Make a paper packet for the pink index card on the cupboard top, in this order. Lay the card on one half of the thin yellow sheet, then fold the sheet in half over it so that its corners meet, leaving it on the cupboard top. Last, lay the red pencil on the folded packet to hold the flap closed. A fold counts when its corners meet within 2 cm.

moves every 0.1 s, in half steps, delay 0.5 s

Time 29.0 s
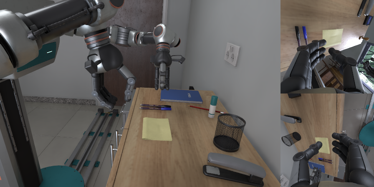C522 R486550367531595497405531509026t500477645i523521647m500521647r477521647e429517299 L525566435497584446491446417007t500512645i523488647m500488646r477488647e478527533

R500500500 B500500492
B500500477
B500500459
L498500496501500497500 B500500446
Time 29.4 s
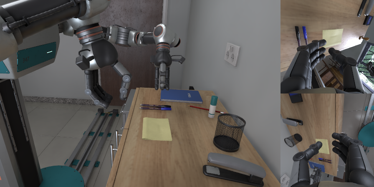C522 R484548363531595497405531509026t500477645i523521647m500521647r477521647e425515297 L525566435497584446491446417007t500512645i523488647m500488646r477488647e478527533

B500500439
B500500440
B500500447
L501500502 B500500460
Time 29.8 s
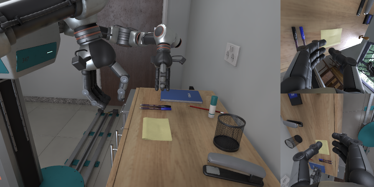C522 R482548361530595496406531512026t500477645i523521647m500521647r477521647e421515295 L525566431495584446489445417007t500512645i523488647m500488646r477488647e481527530

B500500478
hold
hold
hold
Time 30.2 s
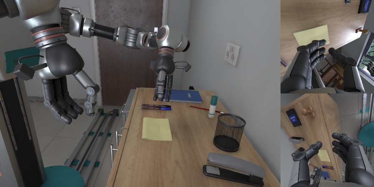C522 R466548341530595491409531528026t500477645i523521647m500521647r477521647e395515288 L520566403487584448474446420007t500512645i523488647m500488646r477488647e494527509

hold
hold
Lt500501500
Lt500510504i500487504m500491503r500487504
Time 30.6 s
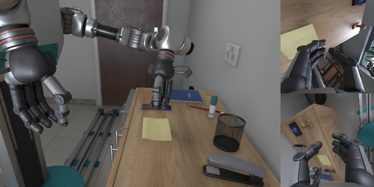C522 R457548334529595489412531535026t500477645i523521647m500521647r477521647e382515286 L516566391483584449468446422007t500512645i523488647m500488646r477488647e499527499

Lt500527507i500456505m500471506r500456505
Lt500546504i500432495m500451503r500432495
Lt500552498i500432485m500448497r500432485
Lt500541495i500448478m500463494r500448478
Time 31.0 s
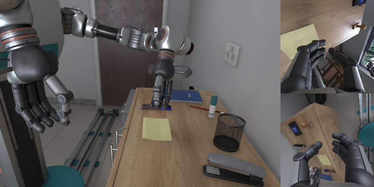C522 R458548334529595489411531535026t500477645i523521647m500521647r477521647e383515286 L516566392483584449468446422007t500512645i523488647m500488646r477488647e499527500

Lt500524495r500472484
Lt500513496i500486490r500486490
Li500494495m500497499r500494495
L503500503t500501498i500497497m500502500
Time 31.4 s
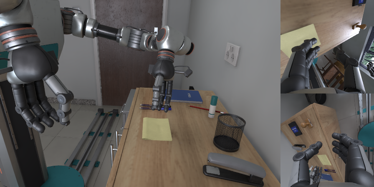C522 R458548335529595489411531535026t500477645i523521647m500521647r477521647e383515286 L517566392483584449468446422052t500533651i523451653m500463652r477451653e499527500

L515502516506500498500t500494499m500508500
L532504533512502495500t500490499m500512500r500499499
L545506549518502493500t500489499m500511499
L554508557519502492500t500491499m500511499
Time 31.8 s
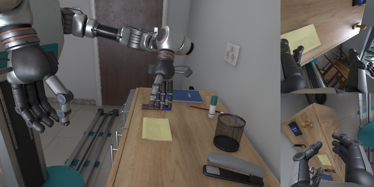C522 R458548334529595489411531535026t500477645i523521647m500521647r477521647e383515286 L517566392483584449468446422126t500571647i523400632m500427647r477401632e499527500

L558508558522502492500t500493500m500511500
L559508560524502491500t500494500m500512500
L558510561524502491500t500494500m500513499
L559508563524502491500t500493500m500512495
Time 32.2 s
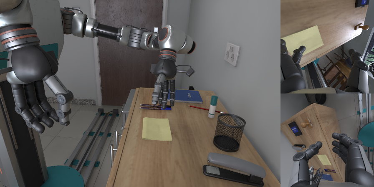C522 R458548334529595489411531535026t500477645i523521647m500521647r477521647e383515286 L520566396484586452466450420116t500568646i523398629m500435647r477398630e499526500

L559510563524502491500t500492500m500513489
L561508561522502489500t500491500m500513486
L558510561524502491500t500491498m500511489
L559508560524502491500t500491494m500510494
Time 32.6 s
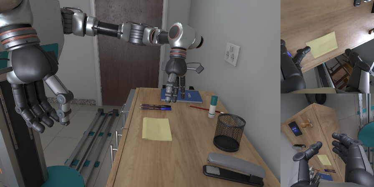C522 R458548334529595489411531535026t500477645i523521647m500521647r477521647e383515286 L532568409489594467463465414093t500559645i523398629m500448647r477398629e500520501

L559510560524502491500t500490491m500509498
L558510561522502489500t500491488m500506499
L555510558521502491500t500488488m500505500
L553514555519502492500t500490492m500504500
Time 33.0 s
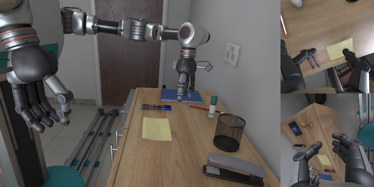C522 R458548334529595489411531535026t500477645i523521647m500521647r477521647e383515286 L546570423495598483459482410068t500551645i523398629m500466637r477398629e501516500

L546520547518502493500t500492496
L536530538515500493500t500494499
L522538521509500495500t500494500m500501500
L509542508t500497500
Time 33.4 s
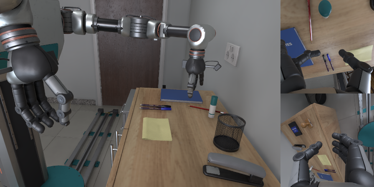C522 R458548334529595489411531535026t500477645i523521647m500521647r477521647e383515286 L559572436501600500457500410045t500539637i523398629m500476631r477398629e501512497

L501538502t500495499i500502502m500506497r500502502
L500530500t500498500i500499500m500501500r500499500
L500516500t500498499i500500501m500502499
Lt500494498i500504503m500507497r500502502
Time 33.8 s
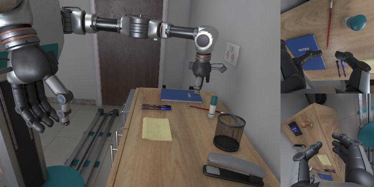C522 R458548334529595489411531535026t500477645i523521647m500521647r477521647e383515286 L569577447506599512457514411030t500528629i523398629m500480631r477398629e501512491

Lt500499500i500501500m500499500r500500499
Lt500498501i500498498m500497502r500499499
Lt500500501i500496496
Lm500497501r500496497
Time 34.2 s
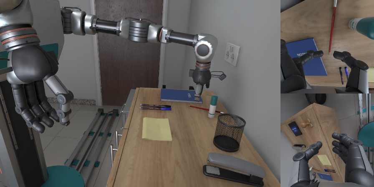C522 R458548334529595489411531535026t500477645i523521647m500521647r477521647e383515286 L570585448506599514457515411023t500524629i523398630m500483629r477398630e500516489

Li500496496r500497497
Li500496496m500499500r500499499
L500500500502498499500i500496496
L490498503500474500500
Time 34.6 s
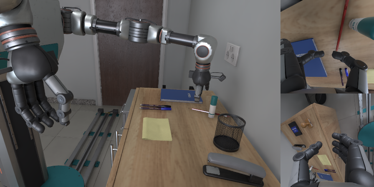C522 R458548334529595489411531535026t500477645i523521647m500521647r477521647e383515286 L570585448507599514457515411020t500521628i523402633m500484629r477400631e500516489

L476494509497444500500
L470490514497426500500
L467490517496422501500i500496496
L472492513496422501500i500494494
